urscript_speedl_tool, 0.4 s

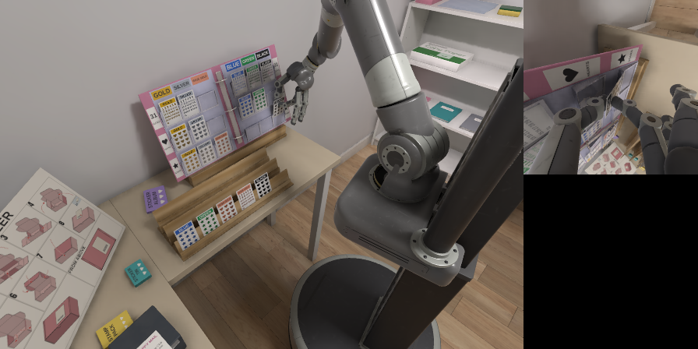R 58 624 1096, -56 82 8, 62 48 -62, 0, tips 0 -12 177, 30 105 171, 0 10 178, -30 106 171. Base. Camera 1558, -2 68 73, 100 3 0

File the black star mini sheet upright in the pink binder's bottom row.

speedl(in_tool([0.000, 0.000, 0.002, 0.00, 0.00, 0.00]), a=5)
rq_move(255)
set_thumb([0.000, -0.018, 0.007])
set_index([0.000, 0.000, 0.000])
set_middle([0.000, 0.023, 0.008])
set_ring([0.000, 0.000, 0.000])
set_base([0.000, 0.000, 0.000])
